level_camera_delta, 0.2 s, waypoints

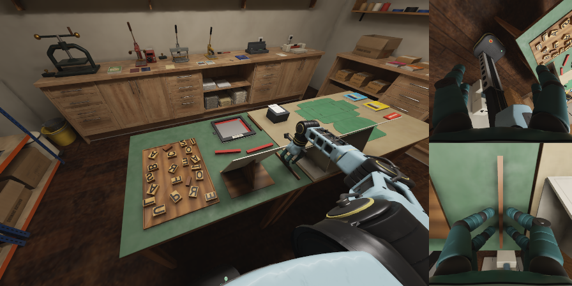R 401 608 487, -1 100 0, 94 1 33, 18, tips 19 -17 131, 19 17 131, -19 17 131, -19 -17 131. L -474 304 -89, 35 92 16, 28 -27 92, 112, tips 19 66 131, 19 -66 131, -19 -66 131, -19 66 131. Base. Camera 654, 0 70 72, 100 0 0

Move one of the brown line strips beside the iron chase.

R500520500500499499498t500502500i500498500m500498500r500503500 L500500500500501500500 B500500500
